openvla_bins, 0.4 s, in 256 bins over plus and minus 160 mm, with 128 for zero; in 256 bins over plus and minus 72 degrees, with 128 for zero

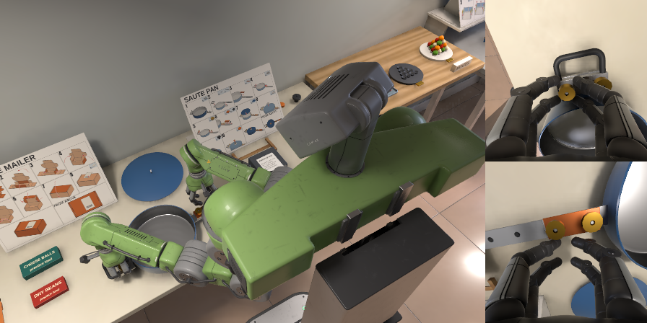R -150 135 1400, 3 64 77, -90 35 -25, 15, tips 18 -14 146, 18 16 147, -18 15 147, -18 -15 147. L -401 349 1237, 4 64 77, -38 -70 60, 18, tips 19 17 147, 18 -17 147, -18 -16 147, -18 19 147. Base. Camera 2041, -3 -64 -77

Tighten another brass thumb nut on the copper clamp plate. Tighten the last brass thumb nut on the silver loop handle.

128 128 128 126 71 60 31 128 131 128 128 127 128 128 128 128 128 128 128 128 128 128 125 71 60 29 128 127 128 128 129 128 128 128 128 128 125 128 128 128 128
